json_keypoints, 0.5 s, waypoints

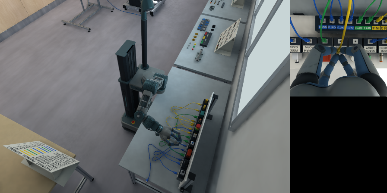R 512 -507 204, 90 0 -44, 31 71 63, 13, tips 0 -20 157, 19 0 157, 0 12 154, -12 0 154. Base. Camera 497 -1027 1385, -25 54 -81, 91 41 -1
{"arm": {"points": [404.7, -507.0, 257.3, 507.0, -518.6, 193.5, 517.3, -494.9, 214.4], "thumb": [0.0, -20.2, 157.1], "index": [19.3, 0.0, 157.3], "middle": [0.0, 12.0, 154.3], "ring": [-11.7, 0.0, 153.7]}, "base": [0.0, 0.0, 0.000]}

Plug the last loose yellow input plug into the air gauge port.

{"arm": {"points": [447.5, -435.8, 240.0, 536.9, -438.9, 159.4, 545.1, -424.2, 170.4], "thumb": [0.0, -14.9, 155.0], "index": [11.0, 0.0, 153.6], "middle": [0.0, 10.8, 153.8], "ring": [-11.3, 0.0, 153.7]}, "base": [-0.2, 0.0, 0.000]}
